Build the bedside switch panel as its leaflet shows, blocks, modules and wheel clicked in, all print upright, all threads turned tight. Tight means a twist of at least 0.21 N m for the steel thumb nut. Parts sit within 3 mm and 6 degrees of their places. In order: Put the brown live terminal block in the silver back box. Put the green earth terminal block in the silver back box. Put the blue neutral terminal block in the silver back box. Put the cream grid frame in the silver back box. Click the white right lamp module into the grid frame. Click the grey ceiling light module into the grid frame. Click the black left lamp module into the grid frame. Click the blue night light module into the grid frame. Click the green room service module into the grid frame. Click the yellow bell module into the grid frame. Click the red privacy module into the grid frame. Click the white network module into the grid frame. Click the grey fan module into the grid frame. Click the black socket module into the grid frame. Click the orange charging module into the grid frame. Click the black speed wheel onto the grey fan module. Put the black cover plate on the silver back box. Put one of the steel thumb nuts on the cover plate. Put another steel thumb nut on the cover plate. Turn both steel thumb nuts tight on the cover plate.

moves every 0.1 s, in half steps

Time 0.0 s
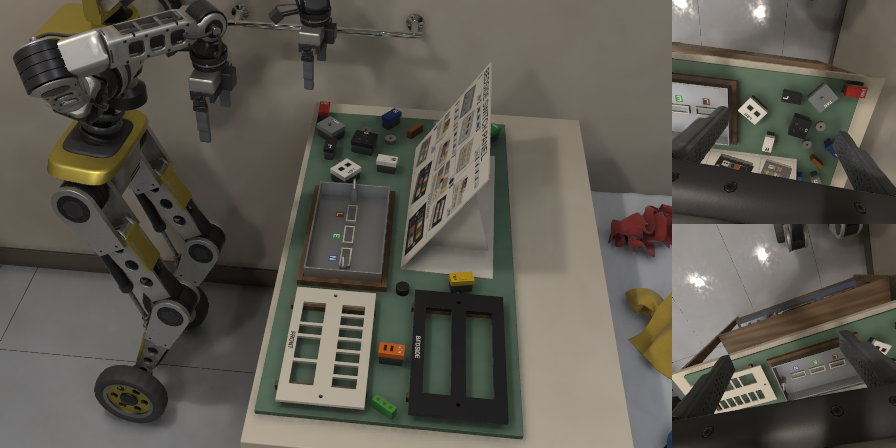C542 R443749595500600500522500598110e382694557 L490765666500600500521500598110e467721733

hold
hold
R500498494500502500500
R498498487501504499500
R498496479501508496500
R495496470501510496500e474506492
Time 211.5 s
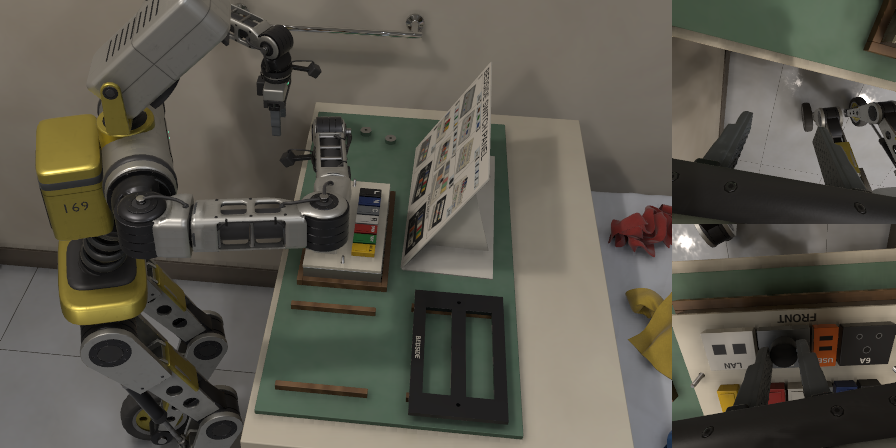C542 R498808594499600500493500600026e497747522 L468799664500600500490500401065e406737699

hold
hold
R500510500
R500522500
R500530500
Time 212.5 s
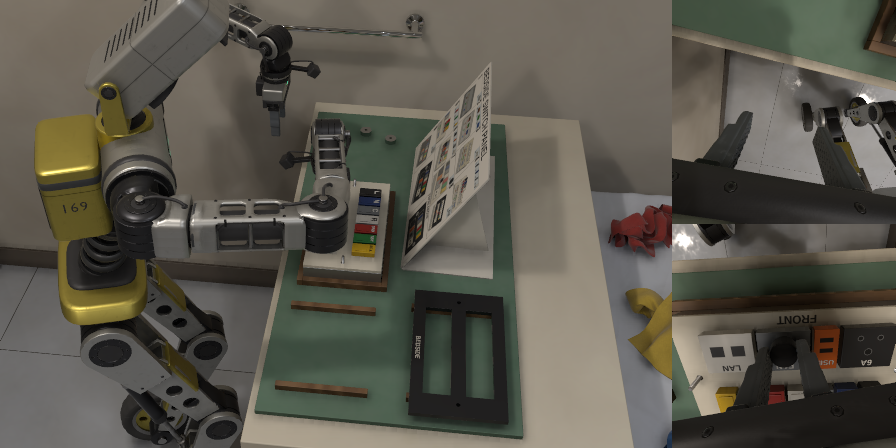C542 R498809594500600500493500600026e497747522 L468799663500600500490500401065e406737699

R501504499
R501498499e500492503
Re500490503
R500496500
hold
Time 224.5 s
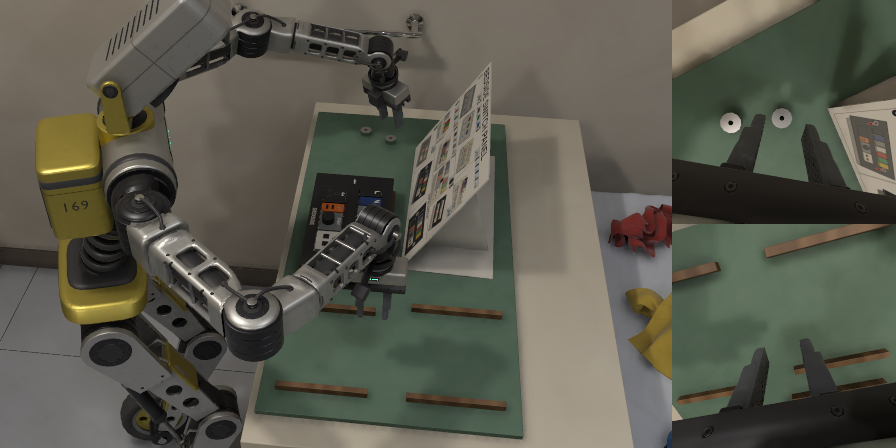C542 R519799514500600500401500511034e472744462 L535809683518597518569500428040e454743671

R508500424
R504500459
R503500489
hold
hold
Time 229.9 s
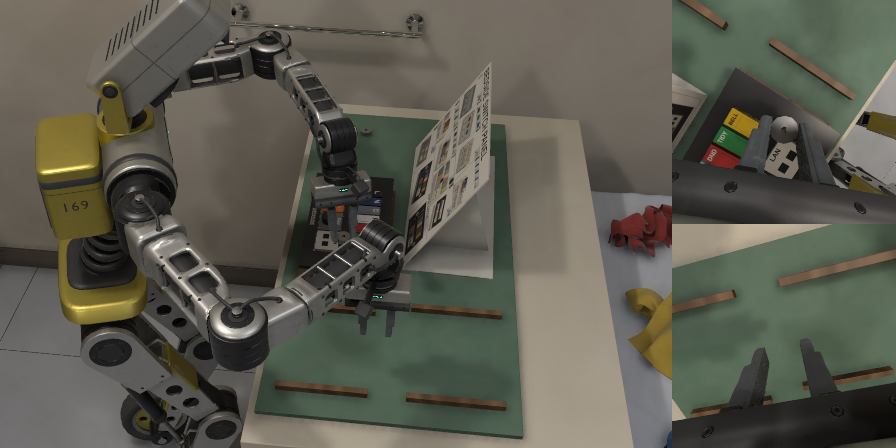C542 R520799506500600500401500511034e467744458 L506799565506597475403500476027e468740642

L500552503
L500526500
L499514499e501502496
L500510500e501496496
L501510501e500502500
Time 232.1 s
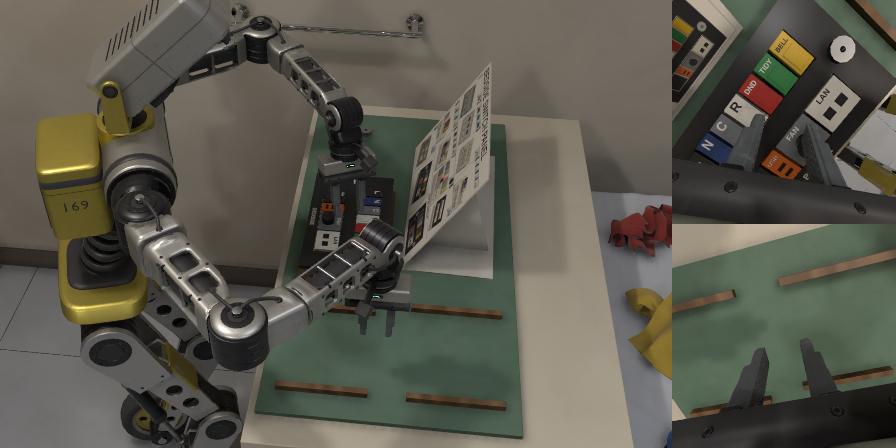C542 R520799506500600500401500511034e467744458 L509802591506597478406498467040e462740660

L516502619507480507500
L516502619507478507500
L516500619509478506500
L514500620509476506500e468488539
Re499496501 L516500619509476506500
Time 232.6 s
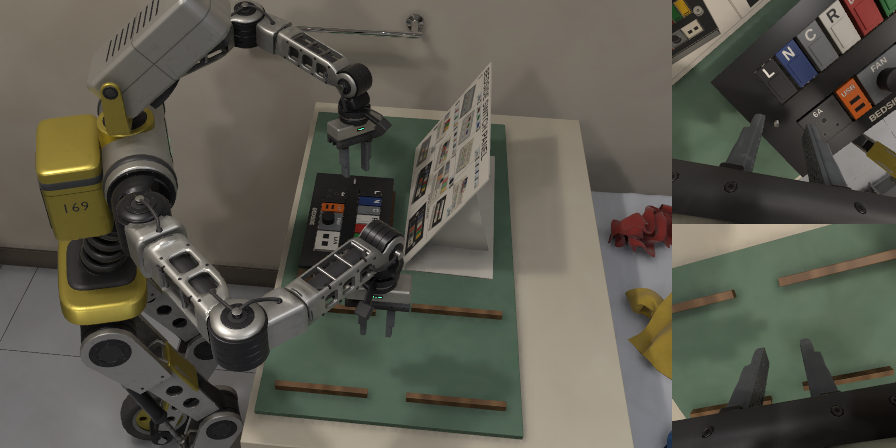C542 R520799506500600500401500511034e467745458 L513802628504599486416496446040e452739674

L516500619509476506500
L516500619509476506500
L516502619510476504500
R500500500 L517500617510478504500
L516502619509480503500
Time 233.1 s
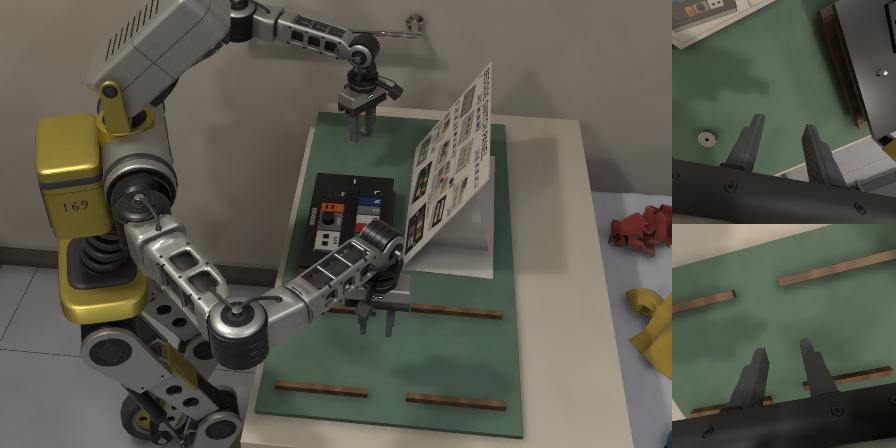C542 R520799506500600500401500511034e467744458 L517802661501600495430497428040e447739679

L514504617507482501500
L514508614507484501500
L514514609507486501500
L512524585504490501500
L508532555503494500500
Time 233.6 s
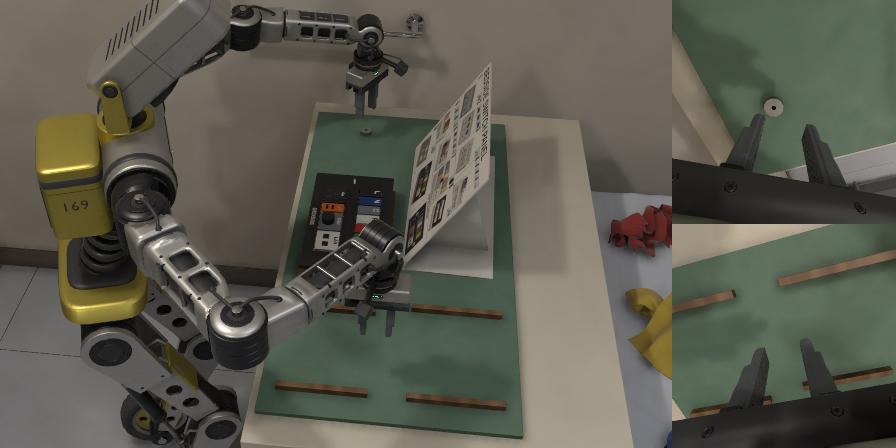C542 R520799506500600500401500511034e467744458 L520807689500600499441499420040e449743677

L506528525
L503518508
L503508500
L501504499
hold
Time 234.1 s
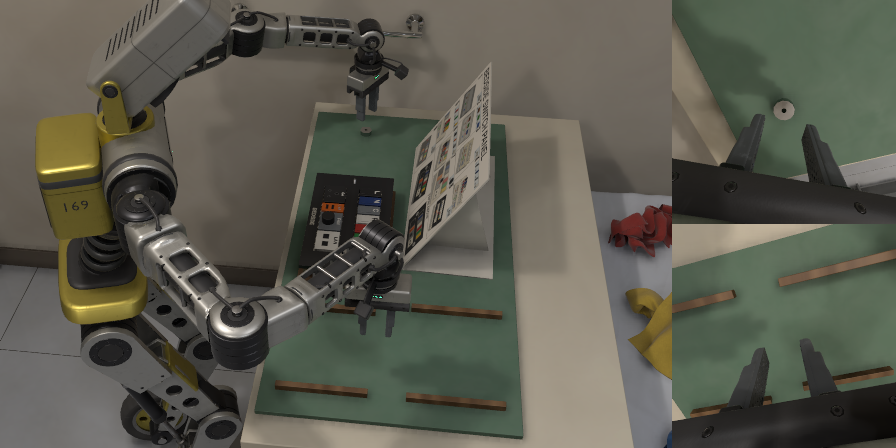C542 R520799506500600500401500511034e467744458 L520810691500600500441500419040e451746676

hold
L500518500
L500536500
L500540500
L500536500
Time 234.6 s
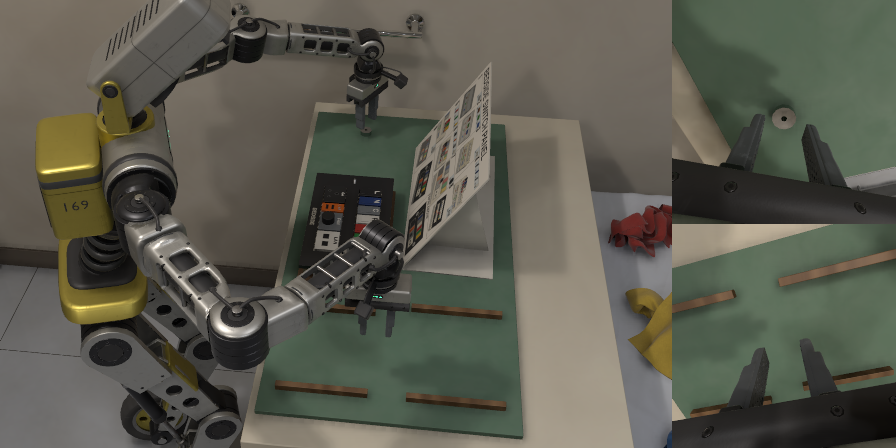C542 R520799506500600500401500511034e467744458 L520817691500600500441500419040e451749675

L500530500
L500528500
L500522500
L499518499
L500510500
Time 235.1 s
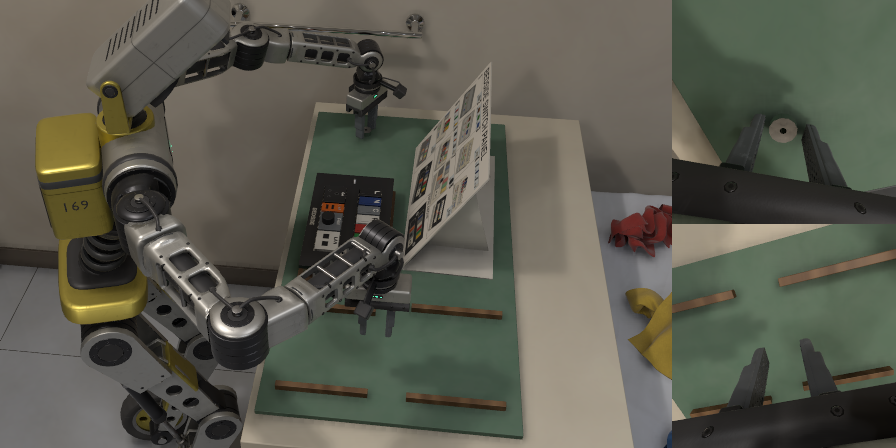C542 R520799506500600500401500511034e467744458 L520823691500600500441500419040e452753673

hold
hold
L500500500500500500460
hold
hold
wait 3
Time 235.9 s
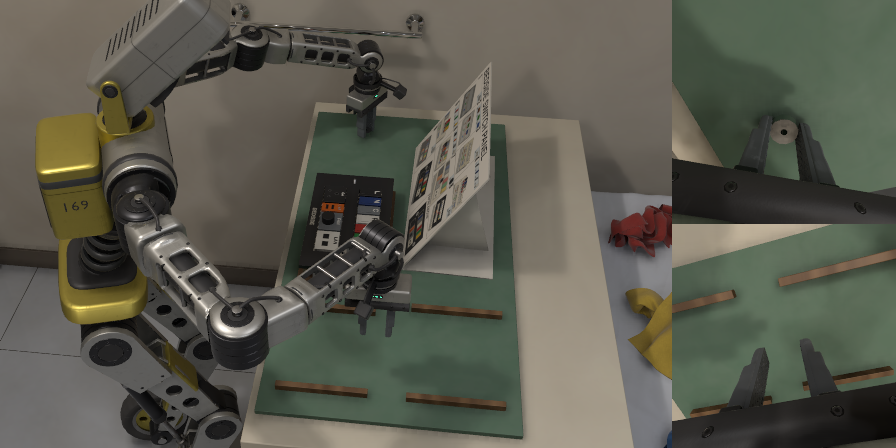C542 R520799506500600500401500511034e467744458 L520824691500600500441500419026e452753673

L500470500
L500438497
L497408486
L495394468
L492402439
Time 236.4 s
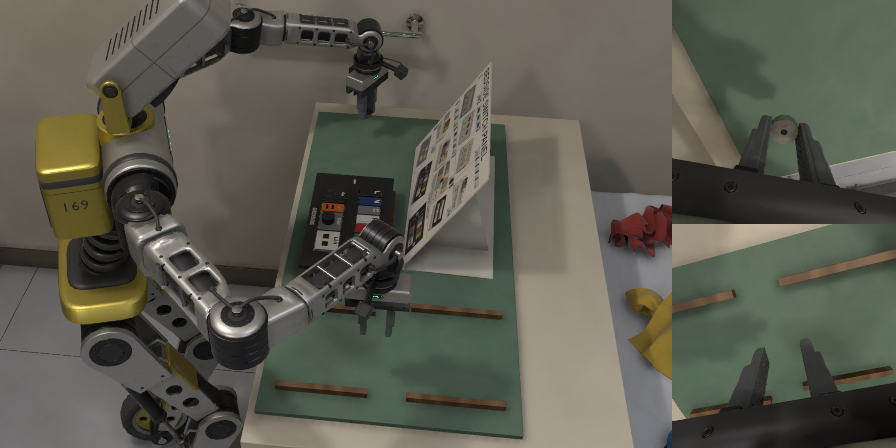C542 R520799506500600500401500511034e467744458 L520805688501600500441501419026e449743678

L488424410
L483452391
L483476380e503472494
L484492376
L484498373
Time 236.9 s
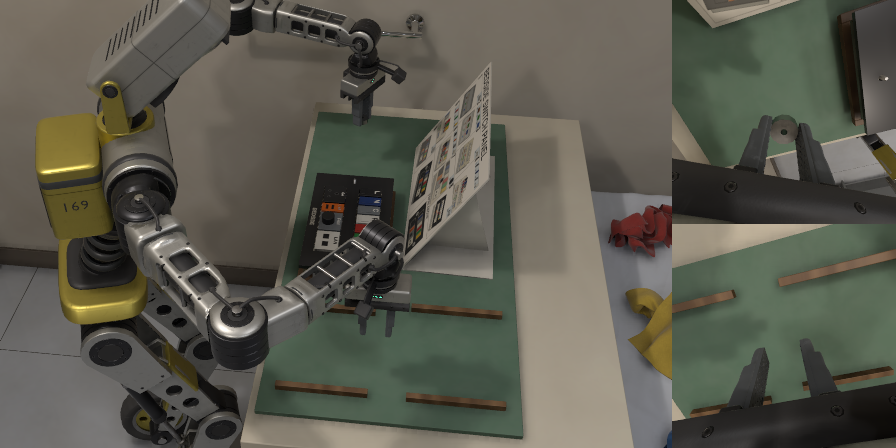C542 R520799506500600500401500511034e467744458 L516793658500600501441501419026e447734678

L483502374
L483502380
L488504401
L491508427
L495514462
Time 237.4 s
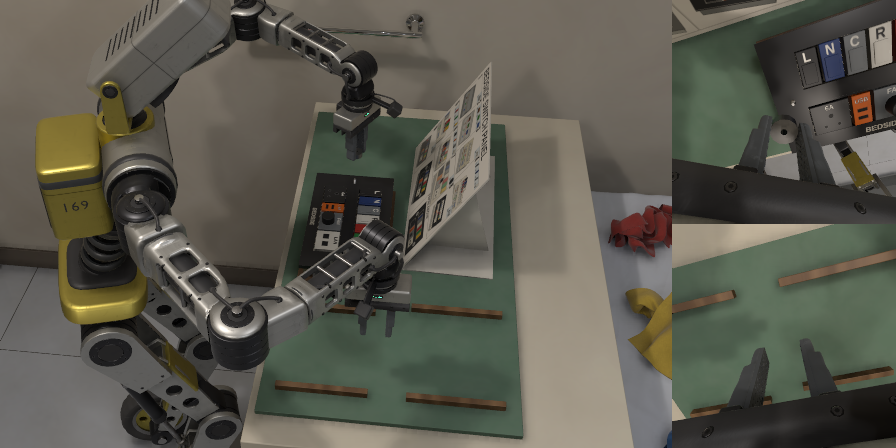C542 R520799506500600500401500511034e467744458 L513794629500600500441500419026e454733670

L498514490
L500508500
hold
hold
L500534503
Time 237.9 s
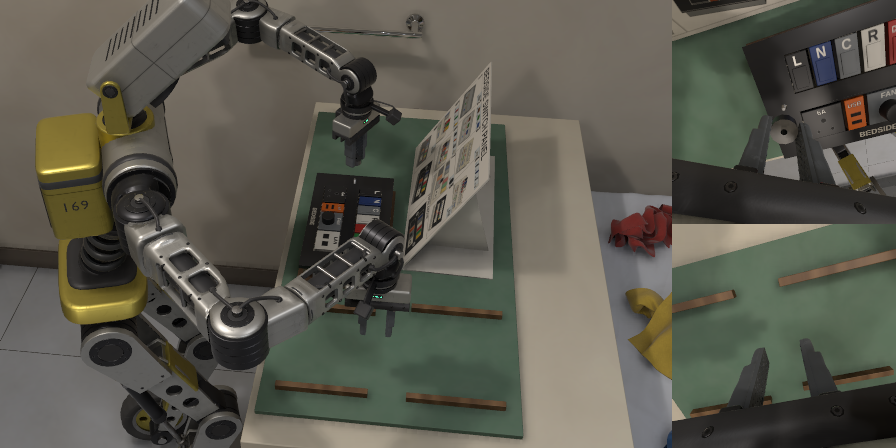C542 R520799506500600500401500511034e467744458 L512796627500600500441500419026e455734670

L500562503
L500554500
L500526500
L500512500
L500512500
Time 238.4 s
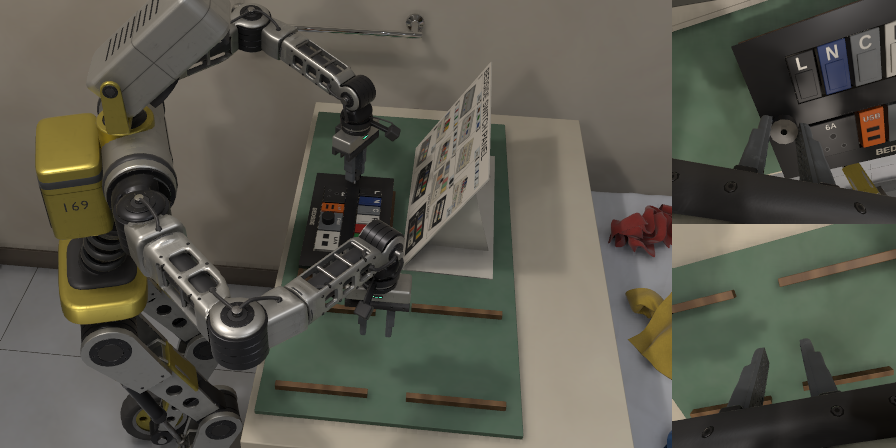C542 R520799506500600500401500511034e467744458 L512807627500600500441500419026e455739670

L500512500
L500512500
hold
hold
hold
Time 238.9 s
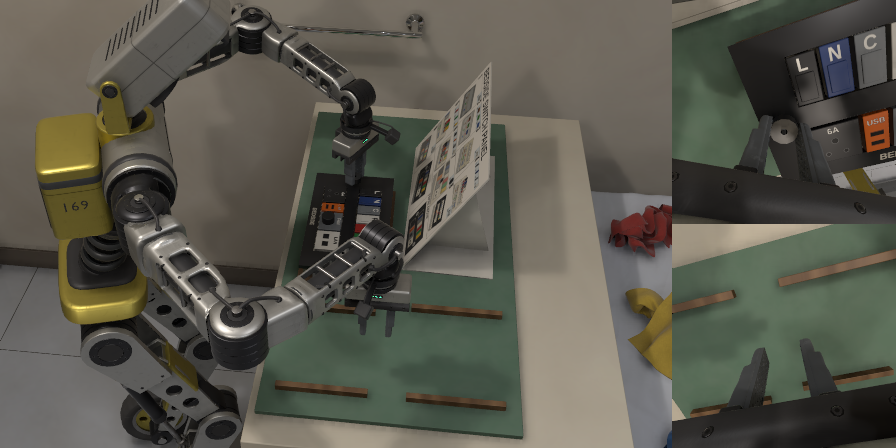C542 R520799506500600500401500511034e467744458 L512809627500600500441500419026e456740669

L500504500500500500512
hold
hold
L500498500
hold
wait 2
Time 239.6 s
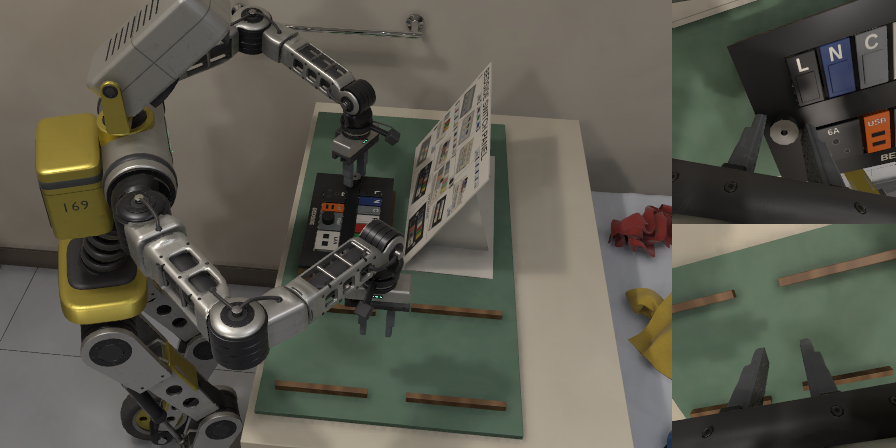C542 R520799506500600500401500511034e467744458 L512810627500600500441500419038e456740669

R495502523500486500506 L500500500500462500503e499488499
R489502548500470500500e520496517 L500500500500424500500
R487502562500452500500 L500500500500410500500
R484504565500436500500 L500500500500408500500
R484506562500430500500 L500500500500406500500
